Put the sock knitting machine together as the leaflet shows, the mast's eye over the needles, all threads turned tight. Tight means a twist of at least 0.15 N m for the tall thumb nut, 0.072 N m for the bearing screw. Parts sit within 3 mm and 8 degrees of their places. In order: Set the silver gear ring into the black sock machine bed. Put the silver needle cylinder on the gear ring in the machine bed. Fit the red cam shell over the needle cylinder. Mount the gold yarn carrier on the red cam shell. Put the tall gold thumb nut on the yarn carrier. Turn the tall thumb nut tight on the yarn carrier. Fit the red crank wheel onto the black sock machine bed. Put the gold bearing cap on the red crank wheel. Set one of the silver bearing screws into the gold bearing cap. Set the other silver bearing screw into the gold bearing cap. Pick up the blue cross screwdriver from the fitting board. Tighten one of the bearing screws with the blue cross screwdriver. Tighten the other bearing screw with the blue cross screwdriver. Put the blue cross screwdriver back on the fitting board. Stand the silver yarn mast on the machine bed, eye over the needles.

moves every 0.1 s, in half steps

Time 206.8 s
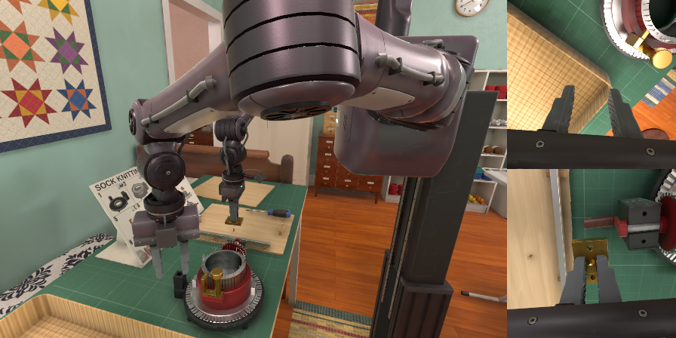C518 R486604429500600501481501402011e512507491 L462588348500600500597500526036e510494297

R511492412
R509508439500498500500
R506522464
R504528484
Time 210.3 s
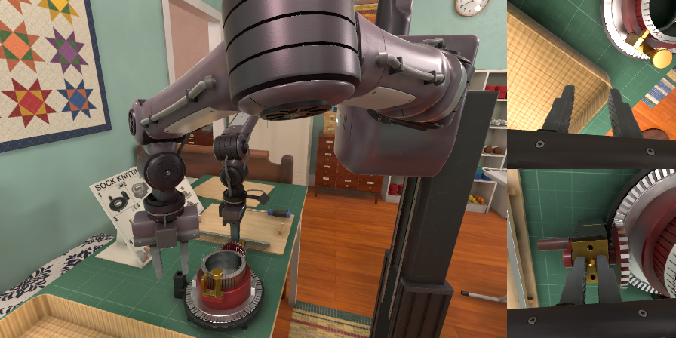C518 R488614413500600500484500401011e507514477 L462588348500600500597500526036e509494297

hold
hold
hold
hold
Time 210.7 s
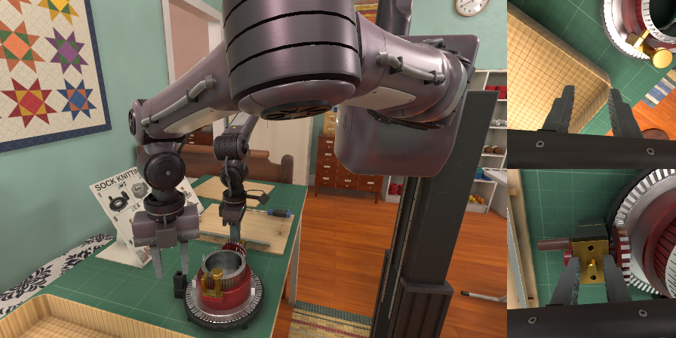C518 R488614413500600500484500401024e507514477 L462588348500600500597500526036e509494297

R502494501
R502476501
R506462507500502500500
R515460517502506501500
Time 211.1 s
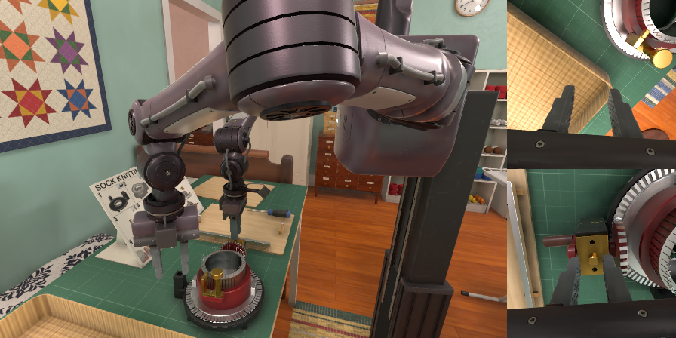C518 R489608414500600501482501402024e507512478 L462588348500600500597500526036e509494297

R530470533500512500500
R548490558500518500500
R563508579500526500500
R574520590500532500500
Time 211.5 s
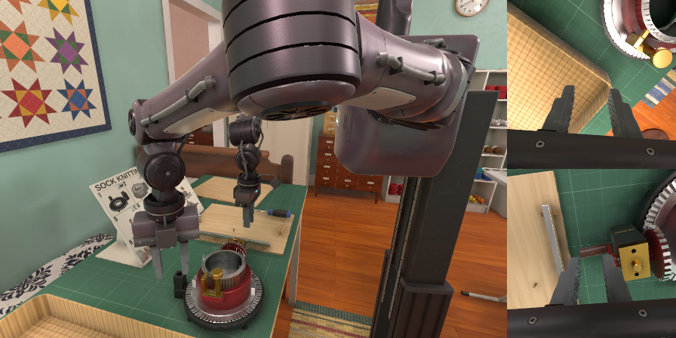C518 R500607428499600501466501406024e512510491 L462588348500600500597500526036e509494297

R581526595500536500500
R581528595500538500500e566502589
R579528594500538500500
R578532591500536500500
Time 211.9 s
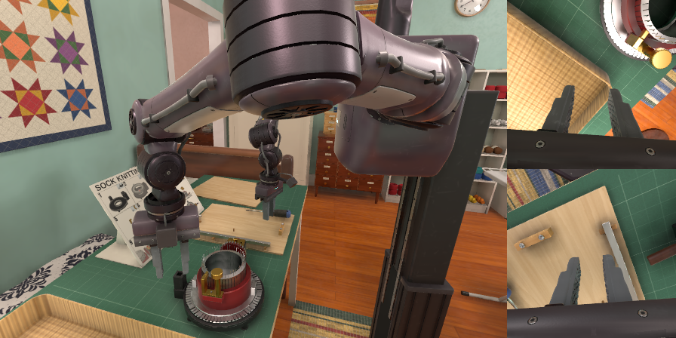C518 R517612448499600501441500419024e527513511 L462588348500600500597500526036e509494297

R572538585500530500500
R556544565500522500500
R535548542500516500500
R516546519500510500500
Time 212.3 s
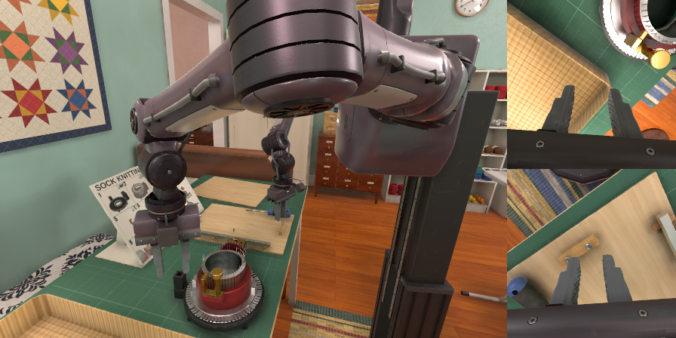C518 R528622461500600501428500430024e544515523 L462588348500600500597500526036e509494297

R505536504
hold
R501504498500500500500
hold
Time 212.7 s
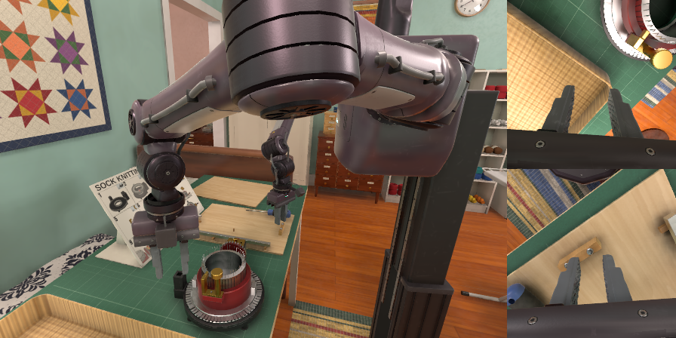C518 R527625461500600501428500431024e544517523 L462588348500600500597500526036e509494298

hold
hold
hold
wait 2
R501502498
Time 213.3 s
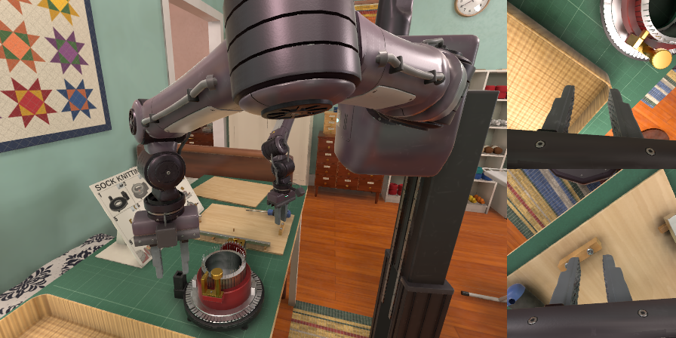C518 R527625461500600501428500431024e544517523 L462588348500600500597500526036e509494297

R500504496
hold
hold
hold
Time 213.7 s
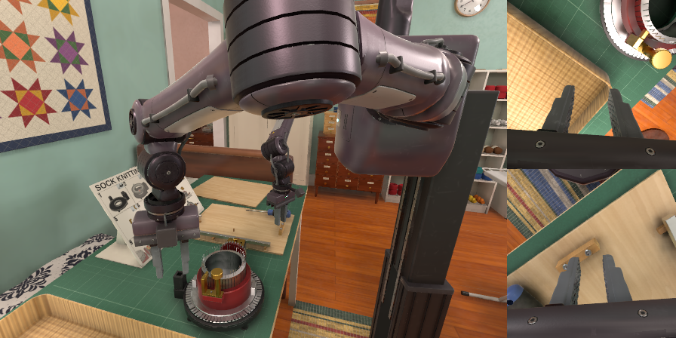C518 R527625461500600501428500431024e544518522 L462588348500600500597500526036e509494297

R508516501500502500497
R511532500
R509534499498500499500
R504530500e491504494
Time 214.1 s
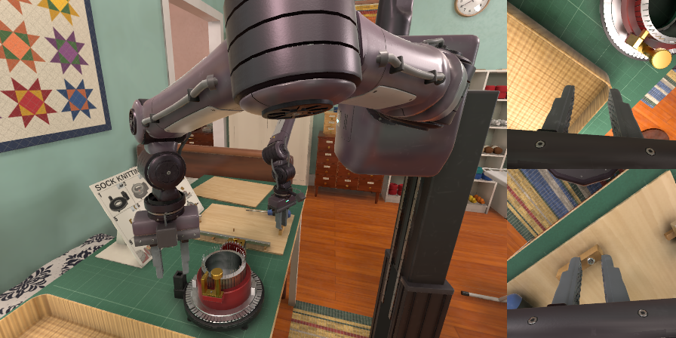C518 R528630461500600500427500431021e543520522 L462588348500600500597500526036e509494297

R502518501
R500506500
hold
hold
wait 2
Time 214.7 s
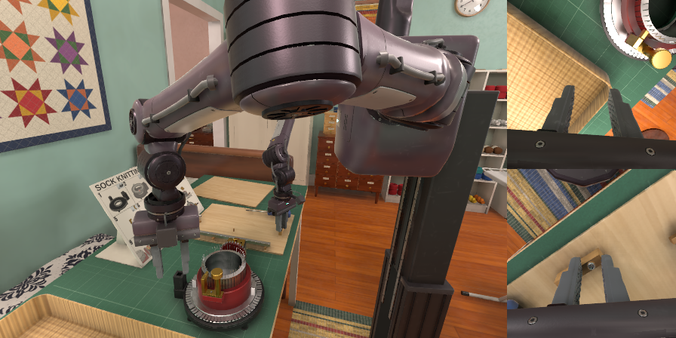C518 R528632461500600500427500431021e542520521 L462588348500600500597500526036e509494297

hold
hold
R502502501500500500479
hold
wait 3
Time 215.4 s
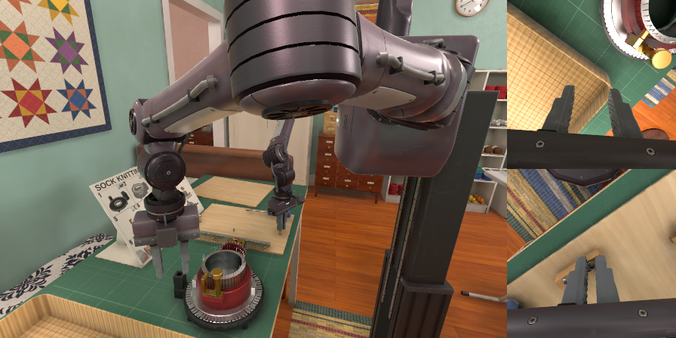C518 R528632461500600500427500431008e542520521 L462588348500600500597500526036e509494297

hold
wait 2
R503482499
R503462499
R495452491500496500500
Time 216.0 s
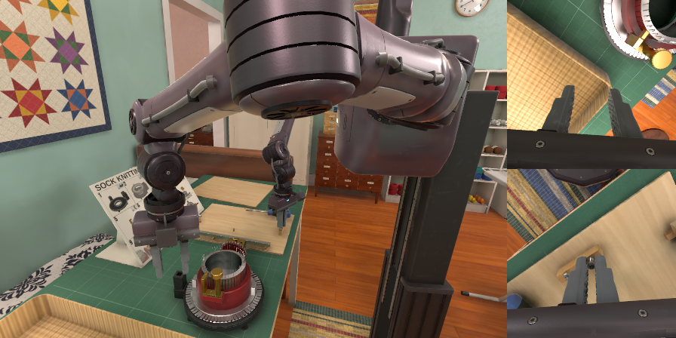C518 R528628461500600500427500431008e544518522 L462588348500600500597500526036e509494297

R482450480500490500500
R462450459502482501500
R445454439502478501500
R430460427501472498500
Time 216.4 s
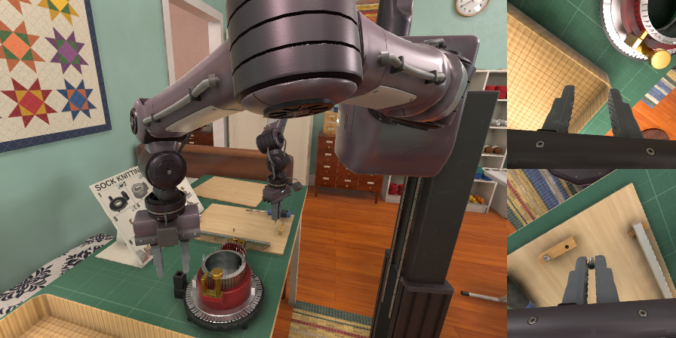C518 R522618454500600500435500424008e534515517 L462588348500600500597500526036e509494298

R426464421501468498500e415478427
R425466418500468500500
R425466418499468502500
R427466419499468502500
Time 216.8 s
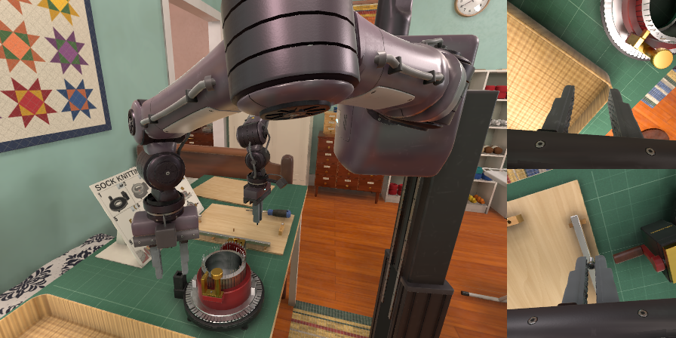C518 R503609434501600500457501410008e518512500 L462588348500600500597500526036e509494297

R426468421499468502500
R430476427500472500500
R440486435500478500500
R456504454499486502500
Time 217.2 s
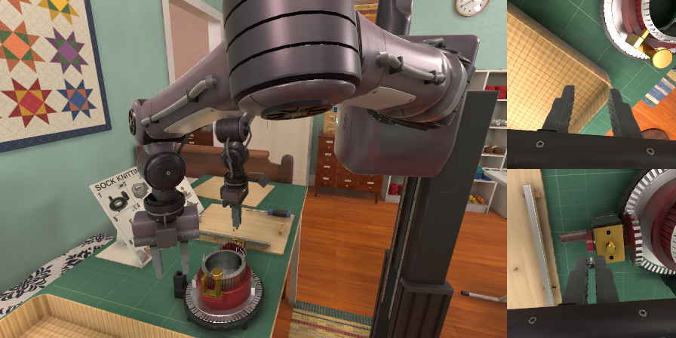C518 R487603418501600501478501403008e508509482 L462588348500600500597500526036e509494297

R474522473499490502500
R489530489
R498530499499498502500
R501520503
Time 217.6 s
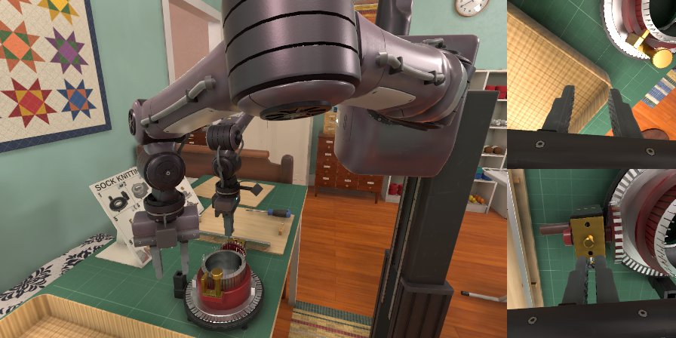C518 R483608414500600501482501402008e507511477 L462588348500600500597500526036e509494297

hold
hold
hold
hold
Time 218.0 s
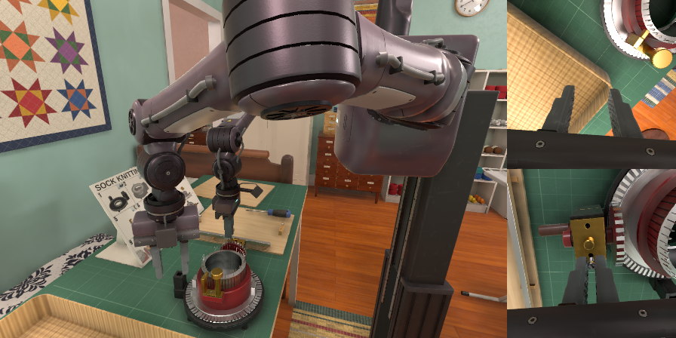C518 R483609414500600501482501402008e507512477 L462588348500600500597500526036e509494297

hold
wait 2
R503500503
Re499492497
hold
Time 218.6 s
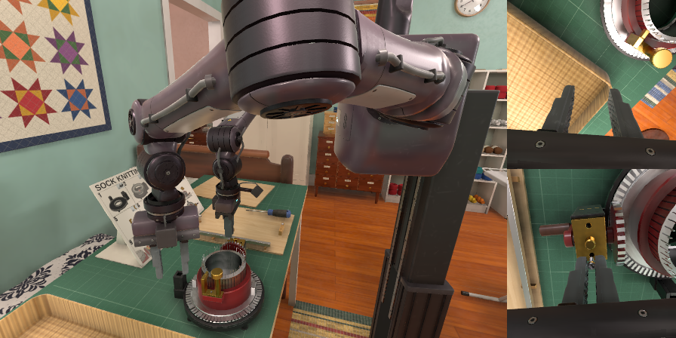C518 R483609414500600501482501402008e507511477 L462588348500600500597500526036e509494297

hold
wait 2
R503504503
R503508503498500499500
R504510501
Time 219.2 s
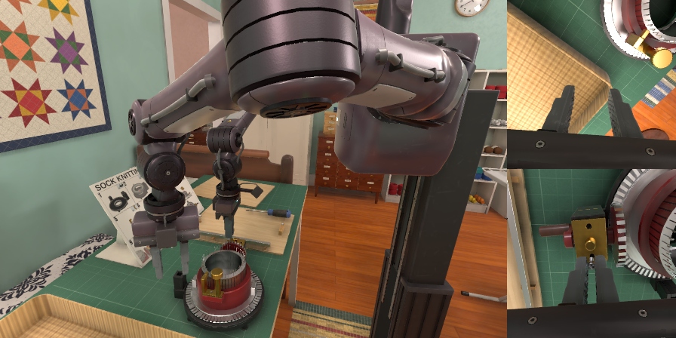C518 R483610414500600500482500402008e507512477 L462588348500600500597500526036e509494297

R502510501
R502512501
R501512503
R503512503
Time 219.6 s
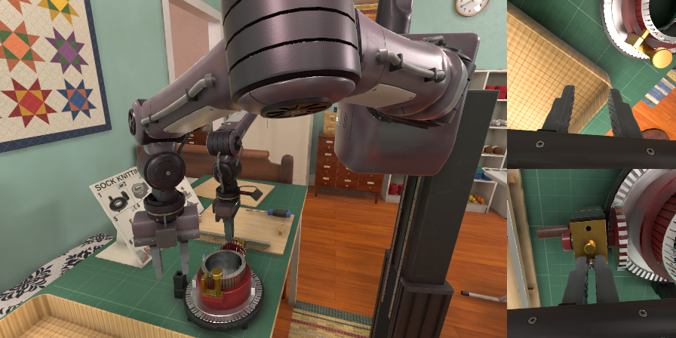C518 R483612414500600500482500402008e507513477 L462588348500600500597500526036e509494297

R504512501
hold
R501504503
hold
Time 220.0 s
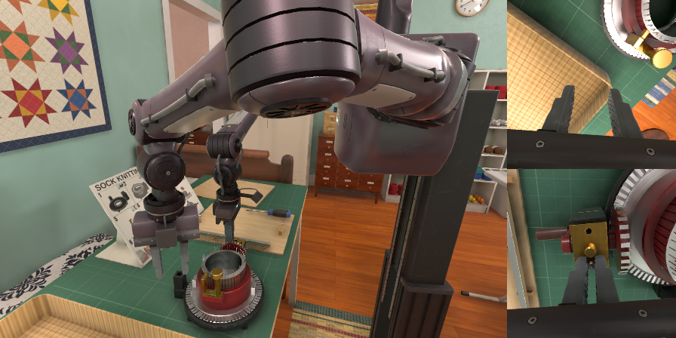C518 R483613414500600500482500402008e507514476 L462588348500600500597500526036e509494297

hold
R501502503500500500514
hold
hold
hold
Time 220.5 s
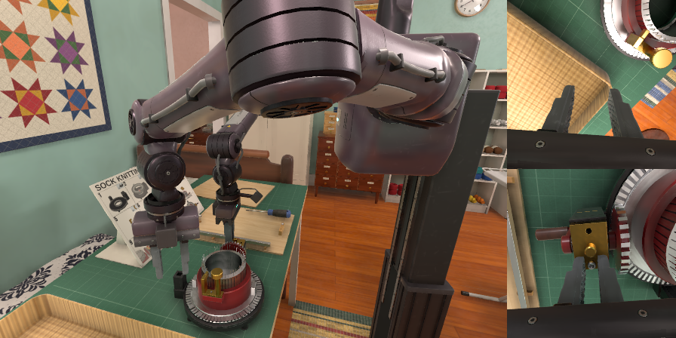C518 R483613414501600500482500402013e507514476 L462588348500600500597500526036e509494297

hold
hold
R504490501
R504470501
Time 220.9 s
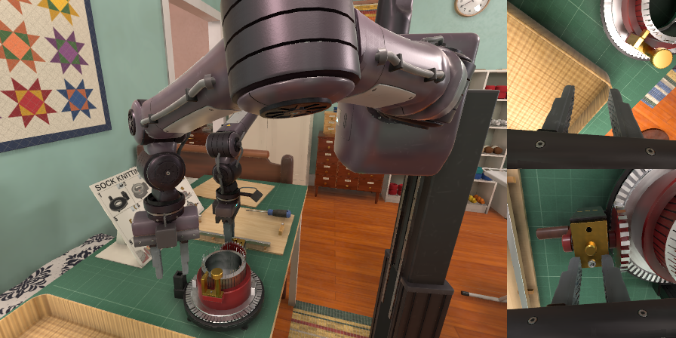C518 R483613414501600500482500402022e507513477 L462588348500600500597500526036e509494297

R506460507500502500500
R515462517500506500500
R532472534500510500500
R550490559500514500500
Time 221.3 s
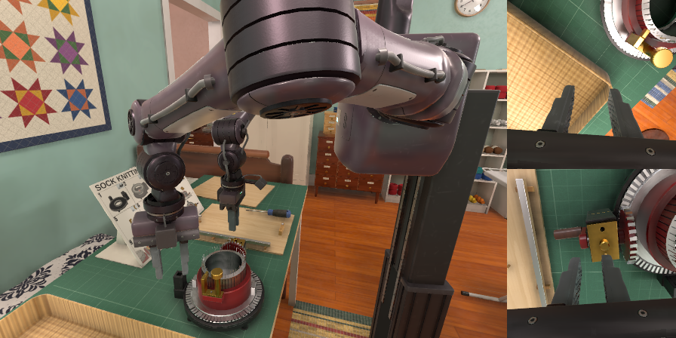C518 R488604419500600500477500403022e508509483 L462588348500600500597500526036e509494297

R564506577500520500500e535496581
R575518588498526499500e546502585
R578522591500530500500e556504591
R579526594500532500500e567506587
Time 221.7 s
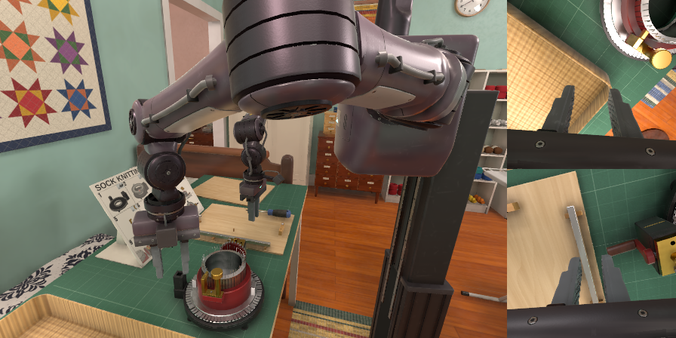C518 R504608439500600500457500410022e519510502 L462588348500600500597500526036e509494297

R580526592500532500500
R580526592500532500500
R578528591500530500500
R577532589501526498500
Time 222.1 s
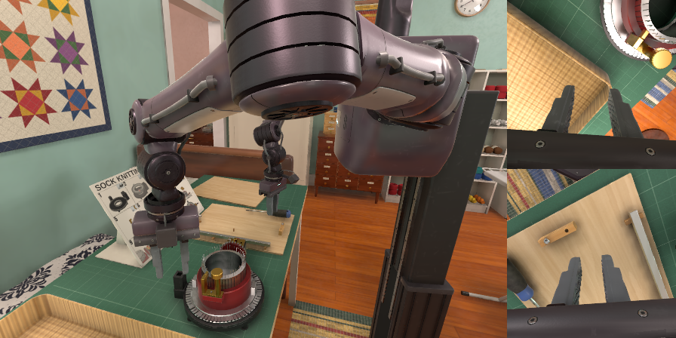C518 R521613459500600499437499422022e539512521 L462588348500600500597500526036e510494297

R565538575500522500500
R547544555500516500500
R528546533500510500500
R512542513500506500500e503504499
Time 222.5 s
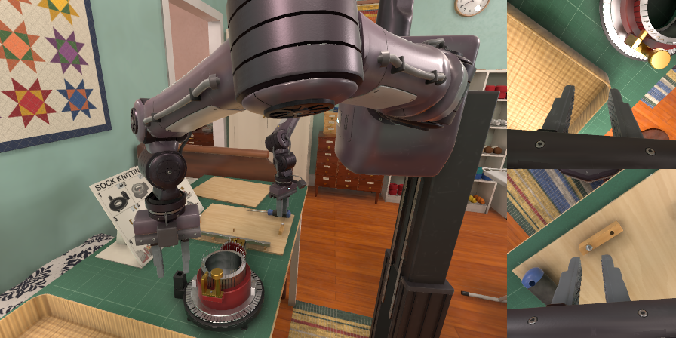C518 R530623470500600499429499430022e555513528 L462588348500600500597500526036e509494297

R502530501502504501500
R501514498
R504504500500500500500
hold
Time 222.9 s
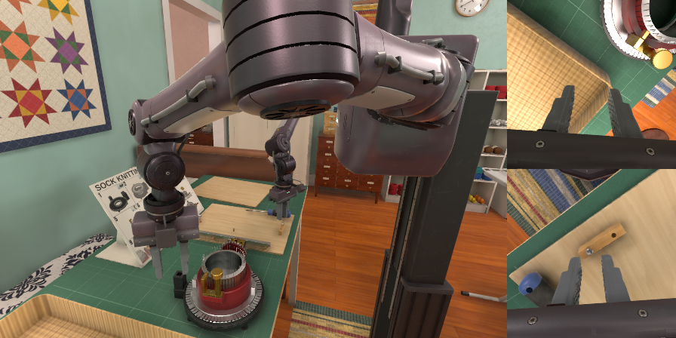C518 R530625470500600500428500431022e554514527 L462588348500600500597500526036e509494298

hold
hold
hold
hold
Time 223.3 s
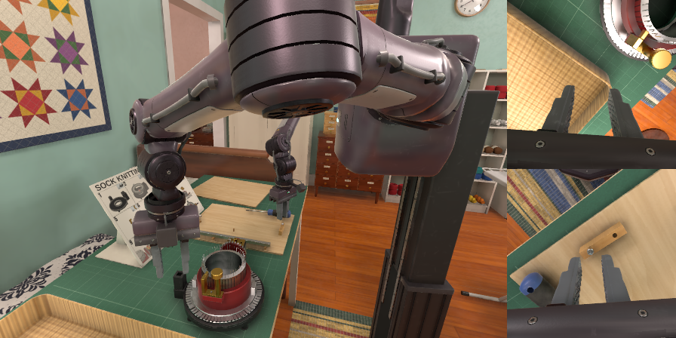C518 R530625470500600500428500431022e554514528 L462588348500600500597500526036e509494298

R501502498
R500502496
hold
hold
hold
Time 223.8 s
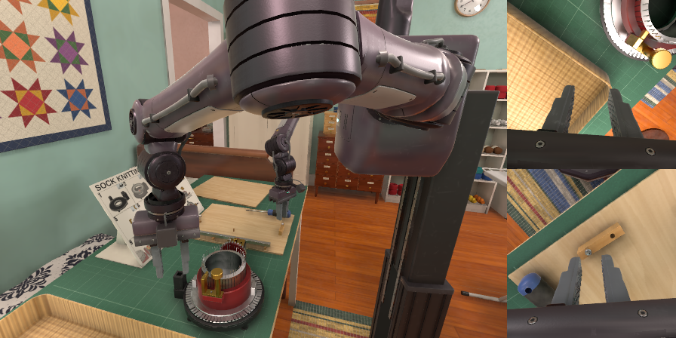C518 R529625469500600500428500431022e553514527 L462588348500600500597500526036e509494297

R507518498
R512534498
R509536499
R503530499
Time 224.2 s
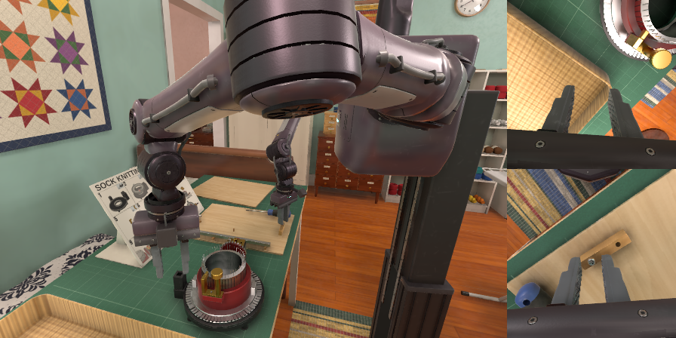C518 R531631469500600500428500431022e552517526 L462588348500600500597500526036e509494297

R501518498
hold
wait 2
R502504501500500500478
hold
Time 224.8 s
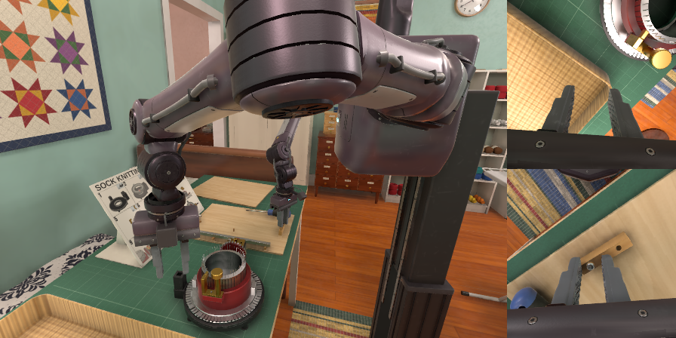C518 R531632469500600500428500431022e551518526 L462588348500600500597500526036e509494298

hold
hold
hold
hold
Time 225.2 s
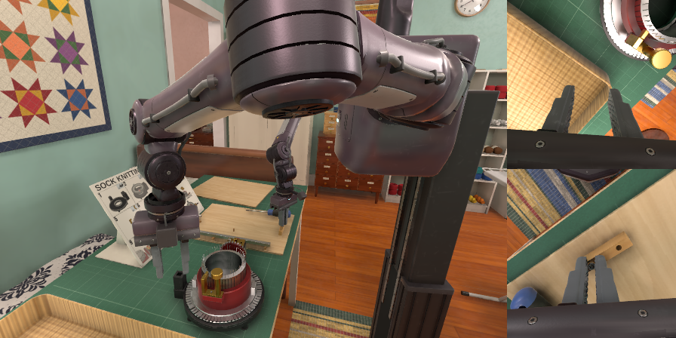C518 R531632469500600500428500431008e551518526 L462588348500600500597500526036e509494298

hold
hold
R502486501
R501464498
R494450487500496500500
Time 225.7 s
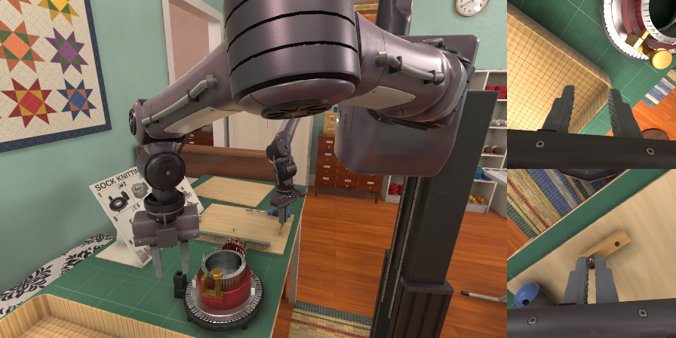C518 R531628469500600500428500431008e553516527 L462588348500600500597500526036e509494298

R484446474500490500500
R468450451500484500500
R452456427500478500500e407490452
R441460410501472498500
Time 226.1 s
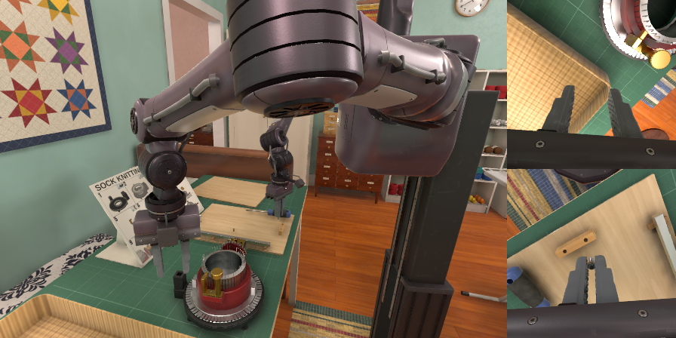C518 R524617459500600499437499423008e542514522 L462588348500600500597500526036e509494298

R437464404501468498500
R437468404500468500500
R440468403499468502500
R439466405499468502500
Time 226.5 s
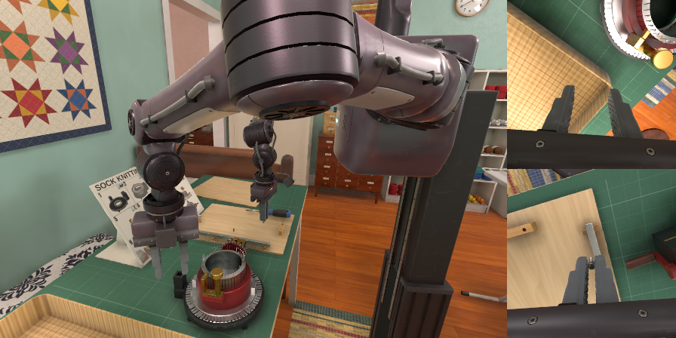C518 R509609437500600500457500410008e521513504 L462588348500600500597500526036e509494297

R439468405499468502500e434470405
R441476410500472500500e442456402
R447486421500478500500e459466415
R460504443499486502500e476492437
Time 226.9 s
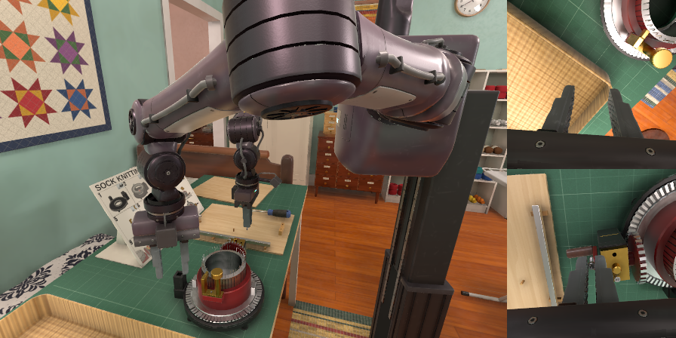C518 R496603417501600500477500403008e508506483 L462588348500600500597500526036e509494297

R477520465499490502500e487504458
R491530486497494501500
R501532498
R501520503
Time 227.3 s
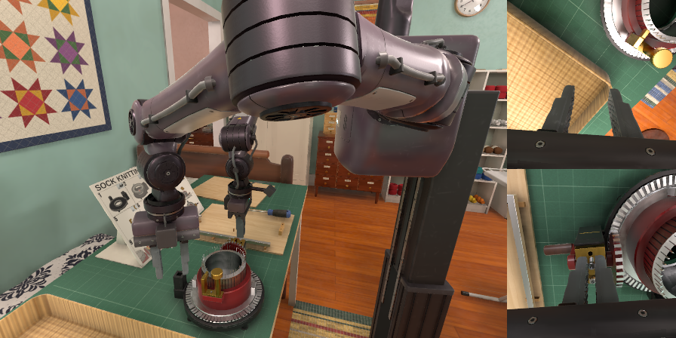C518 R492609412500600500482500402008e507509477 L462588348500600500597500526036e509494297

R501508503500498500500
hold
hold
hold
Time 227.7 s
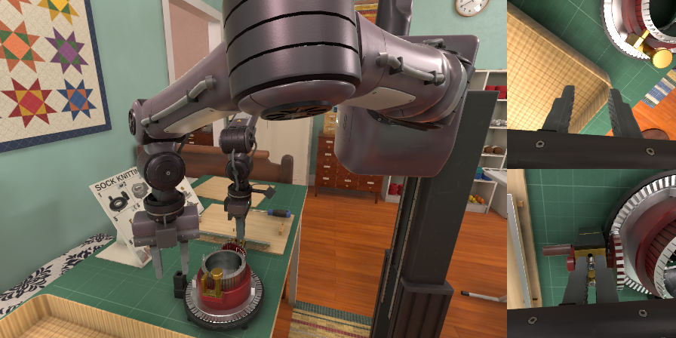C518 R492609412500600500483500401008e507509477 L462588348500600500597500526036e509494297

hold
hold
hold
hold
